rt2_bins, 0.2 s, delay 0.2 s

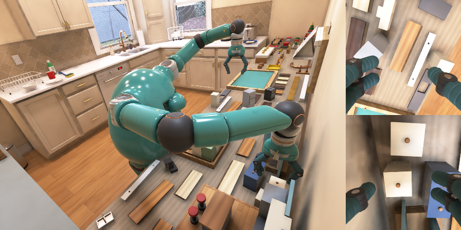R 558 -246 129, 1 0 -100, -95 30 -1, 67, tips 0 -43 145, 12 42 147, -12 42 147. L 400 357 280, 0 0 -100, -100 -1 0, 59, tips 0 38 145, 12 -37 147, -12 -37 146. Base. Camera 439 -715 639, -35 79 -51, 93 33 -13

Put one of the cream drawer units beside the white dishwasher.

0 130 134 124 128 128 128 125 128 131 128 128 125 128 128 125 128 128 128 128 128 128 128 135 128 128 128 128 128 128 128 128 128 128 128 128
